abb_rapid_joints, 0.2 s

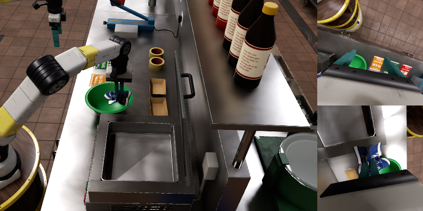R joints 32 30 39 82 -28 77 -35, 627 -257 271, 0 0 -100, -71 70 0, 7. L joints -9 19 2 74 -14 90 -29, 589 146 402, 0 7 -100, 64 77 5, 100. Camera -106 -1097 1224, 57 47 -67, 69 -72 8
T_ROB_R: MoveAbsJ [32.0,29.7,39.2,81.7,-28.2,76.8,-34.7], vmax, fine, tool0;
T_ROB_R: g_MoveTo 7.0;
T_ROB_L: MoveAbsJ [-8.7,18.9,2.0,73.9,-13.8,89.8,-28.7], vmax, fine, tool0;
T_ROB_L: g_MoveTo 100.0;

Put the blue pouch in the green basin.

T_ROB_R: MoveAbsJ [25.4,32.4,38.6,78.7,-29.1,77.9,-29.5], vmax, fine, tool0;
T_ROB_R: g_MoveTo 5.7;
T_ROB_L: MoveAbsJ [-7.8,21.5,3.2,73.9,-15.4,86.5,-36.7], vmax, fine, tool0;
T_ROB_L: g_MoveTo 96.0;
